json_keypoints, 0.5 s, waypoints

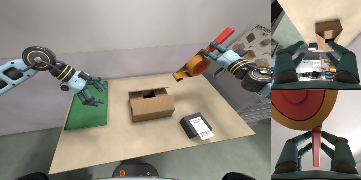R 591 -362 403, 97 23 -1, -20 84 50, 15, tips 19 -14 130, 19 17 130, -19 17 130, -19 -14 130. L 393 152 295, 0 -58 -82, 100 -1 0, 60, tips 19 38 131, 19 -38 131, -19 -38 131, -19 38 131. Base. Head 0 50. Camera 130 1 641, 65 0 -76, 0 -100 0
{"right": {"points": [474.5, -389.6, 403.6, 594.7, -376.7, 394.0, 587.9, -347.3, 411.3], "thumb": [18.6, -14.1, 130.0], "index": [18.6, 16.9, 130.4], "middle": [-18.6, 16.6, 130.3], "ring": [-18.6, -14.5, 130.3]}, "left": {"points": [393.4, 221.3, 393.3, 432.7, 151.9, 295.2, 353.1, 152.4, 295.2], "thumb": [18.8, 38.2, 131.1], "index": [18.6, -37.6, 131.5], "middle": [-18.6, -37.8, 130.9], "ring": [-18.6, 37.7, 131.4]}, "base": [0.0, 0.0, 0.000], "head": [0.000, 0.865]}

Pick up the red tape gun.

{"right": {"points": [474.9, -388.9, 404.5, 593.6, -369.9, 398.4, 589.7, -352.9, 408.6], "thumb": [18.6, 13.7, 113.7], "index": [18.6, -23.9, 101.6], "middle": [-18.6, -23.6, 101.9], "ring": [-18.6, 25.9, 101.8]}, "left": {"points": [393.5, 222.0, 393.2, 433.2, 152.6, 295.1, 353.2, 153.1, 295.0], "thumb": [18.8, 38.4, 131.1], "middle": [-18.6, -38.5, 131.0], "ring": [-18.6, 38.1, 131.4]}, "base": [-17.7, 56.8, -0.055]}
